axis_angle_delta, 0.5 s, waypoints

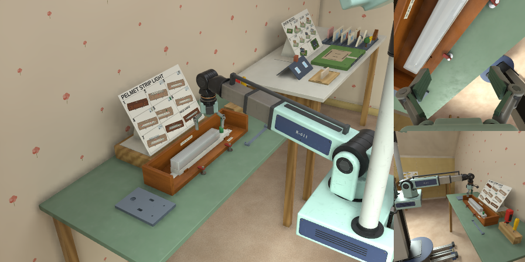R 701 -111 196, 0 0 -100, -75 -66 0, 96. Base. Camera -223 1178 1107, 53 -68 -50, -81 -59 -5

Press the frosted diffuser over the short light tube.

position: -1.0 0.0 1.1; rotation: -0.02 -0.01 1.00 4.0
base: 0.0 0.0 0.0
